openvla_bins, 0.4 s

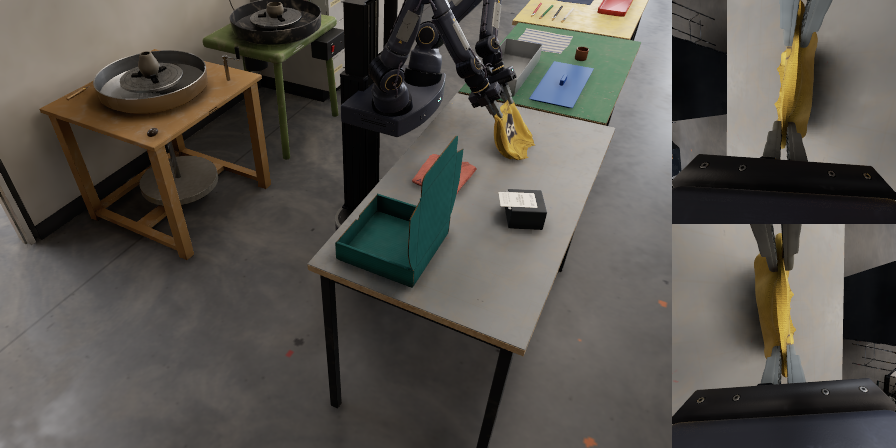R 602 -405 2094, 59 69 43, 71 -17 -69, 7. L 665 -471 2166, 42 89 19, -70 18 70, 7. Base. Camera 1221, -4 -76 -65

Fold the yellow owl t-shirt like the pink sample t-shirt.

108 134 149 126 130 125 13 108 135 149 127 130 126 14 128 128 128
